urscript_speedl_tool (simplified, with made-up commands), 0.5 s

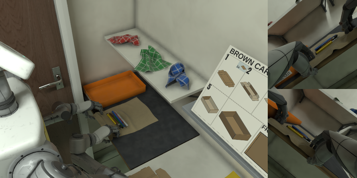R -129 1099 922, 40 86 33, 65 -51 55, 38, tips 14 23 134, 25 79 135, 6 77 136, -11 78 131. L -224 1102 1092, 46 86 23, -77 51 -38, 38, tips 14 -23 134, 24 -77 135, 6 -78 135, -11 -78 131. Base. Camera 1108, 0 64 77, 100 1 0

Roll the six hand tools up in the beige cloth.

right: speedl(in_tool([-0.002, -0.002, -0.012, 0.00, 0.00, 0.00]), a=5)
right: rq_move(199)
right: set_thumb([0.002, 0.012, 0.000])
right: set_index([0.000, -0.015, 0.000])
right: set_middle([0.000, -0.019, 0.000])
right: set_ring([0.000, -0.016, 0.000])
left: speedl(in_tool([-0.002, 0.003, -0.014, 0.00, 0.00, 0.00]), a=5)
left: rq_move(200)
left: set_thumb([0.002, -0.013, 0.000])
left: set_index([0.000, 0.016, 0.000])
left: set_middle([0.000, 0.018, 0.000])
left: set_ring([0.000, 0.016, 0.000])
set_base([0.000, 0.000, 0.000])
